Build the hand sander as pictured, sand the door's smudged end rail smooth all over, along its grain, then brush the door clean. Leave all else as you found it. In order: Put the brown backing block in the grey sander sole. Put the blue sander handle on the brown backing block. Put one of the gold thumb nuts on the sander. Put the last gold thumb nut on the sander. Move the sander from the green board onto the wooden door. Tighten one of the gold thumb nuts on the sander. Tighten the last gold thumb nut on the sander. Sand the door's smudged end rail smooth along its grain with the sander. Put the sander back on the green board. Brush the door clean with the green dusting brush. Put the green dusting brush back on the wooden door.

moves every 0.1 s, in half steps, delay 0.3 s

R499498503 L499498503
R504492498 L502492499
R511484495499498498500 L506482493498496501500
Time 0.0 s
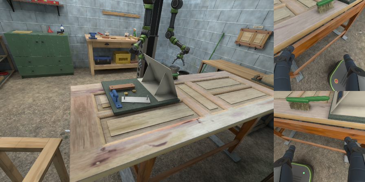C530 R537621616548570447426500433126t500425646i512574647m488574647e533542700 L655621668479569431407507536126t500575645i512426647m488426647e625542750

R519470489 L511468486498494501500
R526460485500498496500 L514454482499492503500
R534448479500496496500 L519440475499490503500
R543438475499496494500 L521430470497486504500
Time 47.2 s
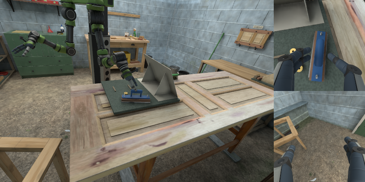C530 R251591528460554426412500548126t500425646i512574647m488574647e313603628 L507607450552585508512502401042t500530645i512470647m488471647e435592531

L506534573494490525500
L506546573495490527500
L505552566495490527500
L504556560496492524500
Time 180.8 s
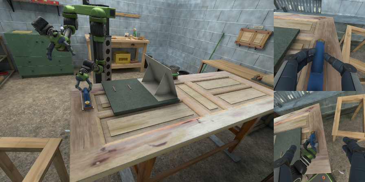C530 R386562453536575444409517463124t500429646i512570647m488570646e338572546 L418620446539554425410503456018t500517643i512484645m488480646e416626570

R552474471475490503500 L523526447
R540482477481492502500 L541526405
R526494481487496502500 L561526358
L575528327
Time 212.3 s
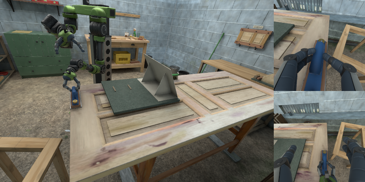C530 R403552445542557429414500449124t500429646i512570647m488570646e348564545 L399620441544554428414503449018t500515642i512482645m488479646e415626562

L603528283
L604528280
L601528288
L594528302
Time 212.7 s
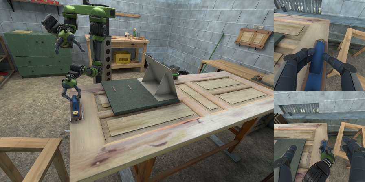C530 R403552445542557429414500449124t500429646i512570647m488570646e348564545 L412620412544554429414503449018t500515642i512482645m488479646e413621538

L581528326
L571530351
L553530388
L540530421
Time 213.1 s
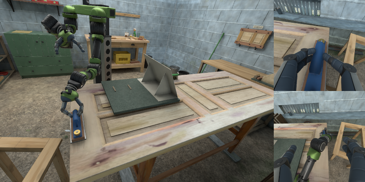C530 R403552445542557429414500449124t500429646i512570647m488570646e348564545 L429620376544554429414504449018t500515642i512482645m488479646e417605507

L524530453
hold
hold
hold
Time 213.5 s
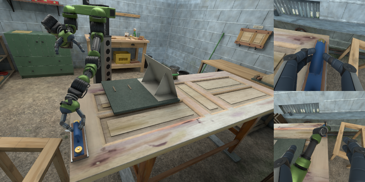C530 R404552445542557429414500449124t500429646i512570647m488570646e348564545 L438620356544554429414504449018t500515642i512482645m488479646e422584488

hold
L500530504
L491530524
L476530560
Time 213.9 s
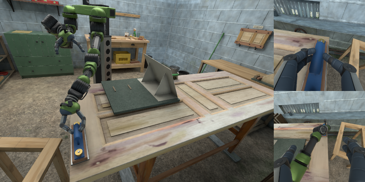C530 R403552445542557429414500449124t500429646i512570647m488570646e348564545 L439620354544554429414503449018t500515642i512482645m488479646e423580485

L457528600
L440528639
L426528666
L417528688
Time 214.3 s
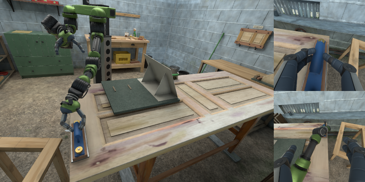C530 R404552444542557430414500449124t500429646i512570647m488570646e348564545 L437620359544554428414503449018t500516642i512483645m488479646e422587490

L409528705
L405528715
L406528717
L411528708
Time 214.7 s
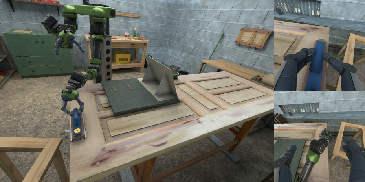C530 R404552445542557430414500449124t500429646i512570647m488570646e348564545 L424620387544554428414503450018t500516642i512483645m488479646e416610514

L417526692
L427526668
L439526642
L457526605
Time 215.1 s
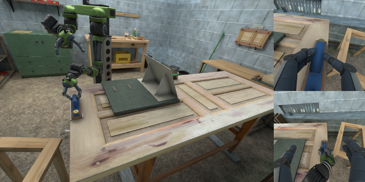C530 R404552445542557429414500449124t500429646i512570647m488570646e348564545 L408620423544553428414503450018t500516642i512483645m488479646e413623545

L472526571
L491526527
L507526488
L526526443
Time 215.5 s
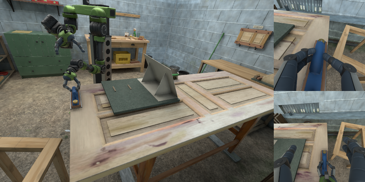C530 R404552445542557429414500449124t500429646i512570647m488570646e348564545 L398620445544554428414503450018t500516642i512483645m488479646e416626565

L544526402
L563526357
L578528328
L589528305
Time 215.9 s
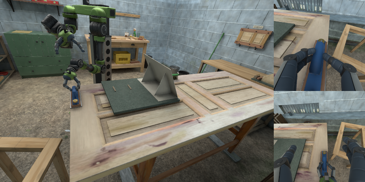C530 R403552445542557429414500449124t500429646i512570647m488570646e348564545 L399620443544554428414503449018t500515642i512482645m488479646e416626565

L597528290
L600528282
L602528281
L597528290
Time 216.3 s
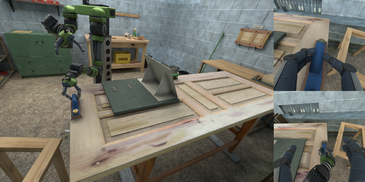C530 R403552445542557429414500449124t500429646i512570647m488570646e348564545 L411620415544554429414503449018t500515642i512482645m488479646e412623545

L591528304
L580528329
L568530355
L552530391
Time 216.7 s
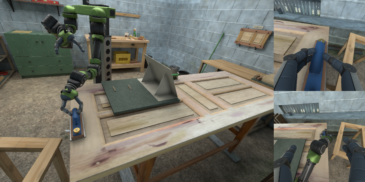C530 R403552445542557429414500449124t500429646i512570647m488570646e348564545 L427620379544554429414504449018t500515642i512482645m488479646e416610514

L536530427
L513530481
L493530528
L473530577
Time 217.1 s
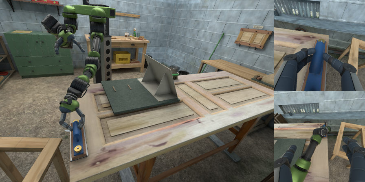C530 R404552445542557429414500449124t500429646i512570647m488570646e348564545 L437620357544554429414504449018t500515642i512482645m488479646e421587490

L457528614
L454528617
L464528592
L488528535
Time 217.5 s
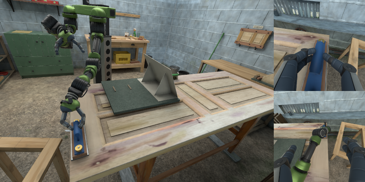C530 R404552444542557430414500449124t500429646i512570647m488570646e348564545 L436620362544554428414503449018t500516642i512483645m488479646e421590492

L510528480
L529528426
L547530389
L551530383
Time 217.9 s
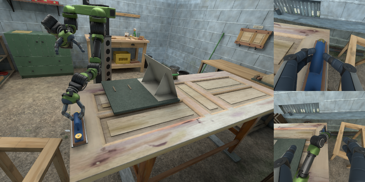C530 R404552445542557429414500449124t500429646i512570647m488570646e348564545 L431620375544554428414503449018t500515642i512482645m488479646e418605507

L545530399
L531530434
hold
hold
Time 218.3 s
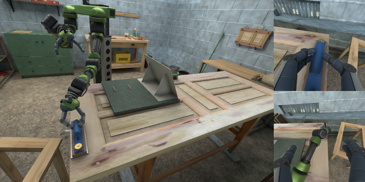C530 R403552445542557429414500449124t500429646i512570647m488570646e348564545 L437620359544554429414503449018t500515642i512482645m488479646e421591493

hold
hold
L495530513
L482530542
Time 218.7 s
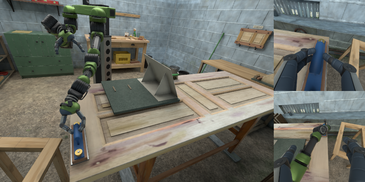C530 R403552445542557429414500449124t500429646i512570647m488570646e348564545 L439620354544554429414503449018t500515642i512482645m488479646e423580485

L462530582
L446528614
L444528615
L456528589
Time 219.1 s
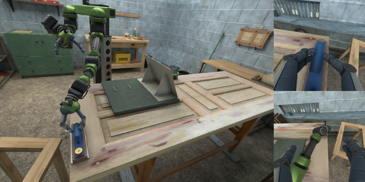C530 R404552444542557430414500449124t500429646i512570647m488570646e348564545 L438620357544554428414503449018t500516642i512483645m488479646e422585488

L482528533
L508528479
L532528427
L550530390
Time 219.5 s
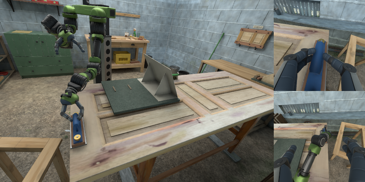C530 R404552445542557429414500449124t500429646i512570647m488570646e348564545 L429620374544554428414503449018t500516642i512483645m488479646e418604505

L552530382
L547530398
L531530434
L519530465
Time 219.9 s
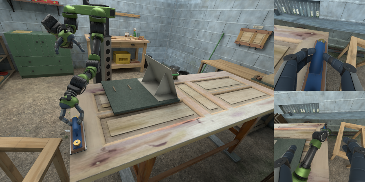C530 R403552445542557429414500449124t500429646i512570647m488570646e348564545 L434620363544554428414503449018t500515642i512482645m488479646e419597498

hold
hold
hold
L506520490504500503500
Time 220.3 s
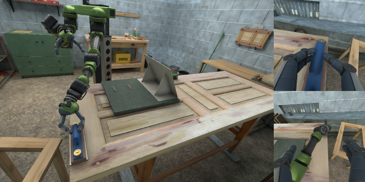C530 R403552445542557429414500449124t500429646i512570647m488570646e348564545 L438620353544554429414503449018t500515642i512482645m488479646e422579485

L506506490502500504500
L505490491500500504500
L506470493497500504500
L509454500495496504500
L517446512496494502500
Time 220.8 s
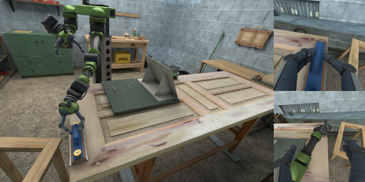C530 R404552445542557429414500449124t500429646i512570647m488570646e348564545 L438620353544555429414503449018t500515642i512483645m488479646e422579485

L528460527500488500500
L542476538504482498500
L555490551505476497500
L565496562505470497500
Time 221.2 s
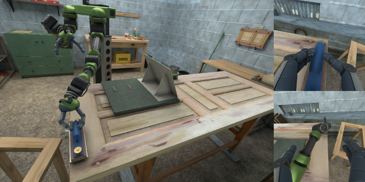C530 R404552444542557430414500449124t500429646i512570647m488570646e348564545 L439613354544555429415500448017t500516642i512483645m488479647e423583487

L574498576504466498500
L579500587504462498500
L587500598502460499500
L590498606502456499500
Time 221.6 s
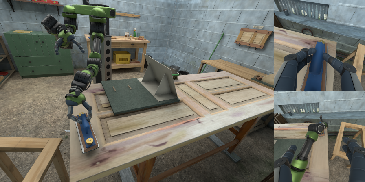C530 R404552444542557430414500449124t500429646i512570647m488570646e348564545 L448610363553556436422502438017t500516642i512483645m488479647e424591493

L590498610500456500500
L588498611500456500500
L585500610502458499500
L581500605501460497500
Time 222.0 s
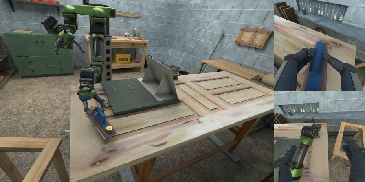C530 R404552444542557430414500449124t500429646i512570647m488570646e348564545 L463609380566556451438503421017t500516642i512483645m488479647e425601502

L579500602501462497500
L575500597501464497500
L571500594502464499500
L567500590502466499500
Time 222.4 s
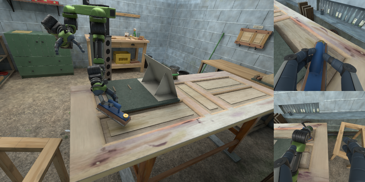C530 R404552444542557430414500449124t500429646i512570647m488570646e348564545 L478609400576556469460503408017t500516642i512483645m488479647e427608511

L563500585502468499500
L558498581500472500500
L555500578500474500500
L550498573500474500500
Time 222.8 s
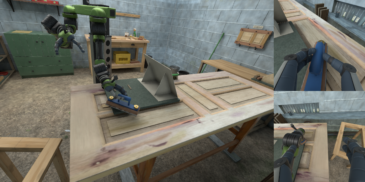C530 R404552444542557430414500449124t500429646i512570647m488570646e348564545 L491608418581556485480504402017t500516642i512483645m488479647e428612518

L549500570502476499500
L544500565502478499500
L542500560502480499500
L538502557500480500500
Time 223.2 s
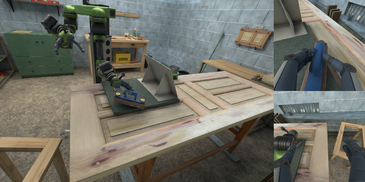C530 R404552444542557429414500449124t500429646i512570647m488570646e348564545 L501608433583556499496503400017t500516642i512483645m488479647e430614523

L536502552500482500500
L531506547500484500500
L528512540502486499500
L522518532502488499500
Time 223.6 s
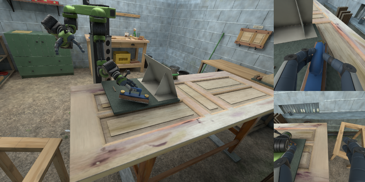C530 R404552444542557429414500449124t500429646i512570647m488570646e348564545 L508608445582556509509504400017t500516642i512483645m488479647e432616526

L514526520
L506532508500496500500
L503534501
L501530497
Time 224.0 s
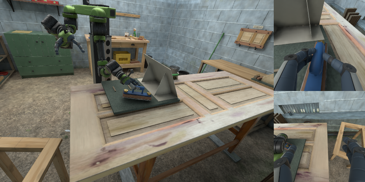C530 R404552444542557429414500449124t500429646i512570647m488570646e348564545 L513609453581556517518504402017t500516642i512483645m488479647e433617529

L499526498
L499520498
L498514496
hold
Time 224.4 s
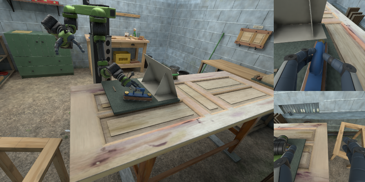C530 R404552444542557429414500449124t500429646i512570647m488570646e348564545 L514614454581556518519504402018t500516643i512483645m488479647e432618531

L501514497
L501514497
hold
L501516497t500482492i500514495m500518494
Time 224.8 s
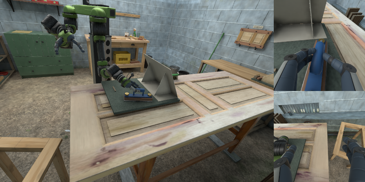C530 R404552445542557429414500449124t500429646i512570647m488570646e348564545 L514615454582555518519503402018t500516643i512483645m488479647e432618532

Lt500494498i500505499m500506499
L501514497t500501500i500499500m500499500
Lt500502500i500498500m500498500
Lt500503500i500497500m500497499
Lt500504500i500496500m500496499
Lt500513502i500488501m500491500
Lt500514502i500487500
Lt500511502i500489501
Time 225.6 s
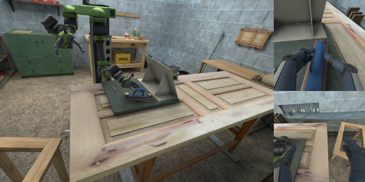C530 R404552445542557429414500449124t500429646i512570647m488570646e348564545 L514616454581556518519504402024t500519643i512479646m488476647e432618532

Lt500505501i500496500
hold
Li500501500
L498502496
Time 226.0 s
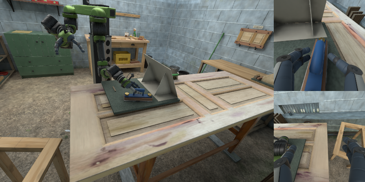C530 R404552445542557429414500449124t500429646i512570647m488570646e348564545 L514617454581556518519504402047t500532645i512467646m488468647e432618532

L493490494
L486476493
L476458491
L469450490
L457452489501506502500
L446462488503514501500
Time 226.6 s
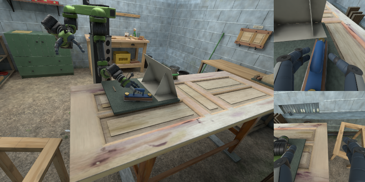C530 R404552445542557429414500449124t500429646i512570647m488570646e348564545 L513614454581556518519504402048t500533645i512468646m488468647e432618531

L435476489504524503500
L422490489504532505500
L408502488505540506500
L396506487505548506500
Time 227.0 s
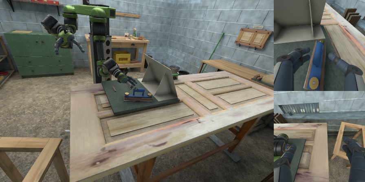C530 R404552444542557429414500449124t500429646i512570647m488570646e348564545 L506606453581556515516504401048t500533645i512468646m488468647e430617529

L381510488506558508500
L368510488504564509500
L357510488503570507500
L351512489502574508500
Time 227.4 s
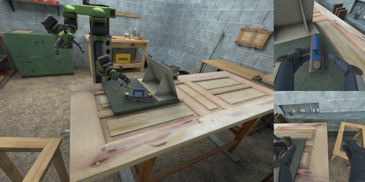C530 R404552445542557429414500449124t500429646i512570647m488570646e348564545 L491604451581558498493507400048t500533645i512468646m488468647e425620535

L349512490501576506500
L347512491501576506500
L348512492498576505500
L348512492495576504500
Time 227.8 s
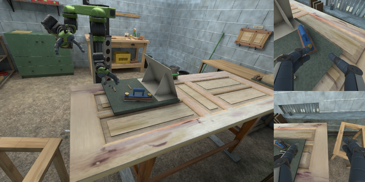C530 R404552445542557429414500449124t500429646i512570647m488570646e348564545 L466605448572562468454508411048t500533645i512468646m488468647e420623546

L349512494493576503500
L350512496491576504500
L355514498490574502500
L361514497488570503500
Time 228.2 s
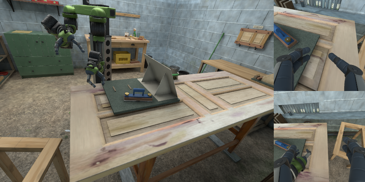C530 R404552445542557429414500449124t500429646i512570647m488570646e348564545 L439607446549563440420506441048t500533645i512468646m488468647e417625555

L376514499488564503500
L387514500488558503500
L405514501488550503500
L420512498489542505500
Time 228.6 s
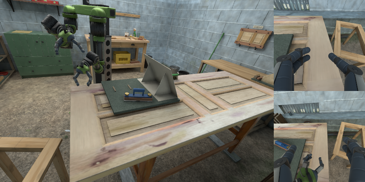C530 R404552445542557429414500449124t500429646i512570647m488570646e348564545 L413608446518559421402503480048t500533645i512468646m488468647e416626561

L437510499491532504500
L453508498493524503500
L471506499496514502500
hold
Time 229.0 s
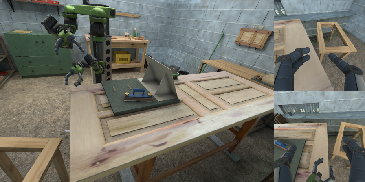C530 R404552445542557429414500449124t500429646i512570647m488570646e348564545 L394609446491553416401501511048t500533645i512468646m488468647e416626562

hold
hold
hold
B500500503
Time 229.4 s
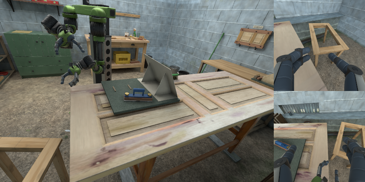C530 R404552445542557429414500449124t500429646i512570647m488570646e348564545 L388609446481550415402500522048t500533645i512468646m488468647e416626562

B499499514
B498498528
B498497542
B498496554
B499495563
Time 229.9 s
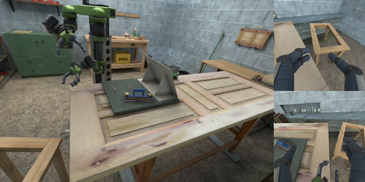C530 R408552445544557431415500447124t500429646i512570647m488570646e349564544 L392609447484550415402500519048t500533645i512468646m488468647e417626563

B498494569
B497493572
B496493572
B496494569
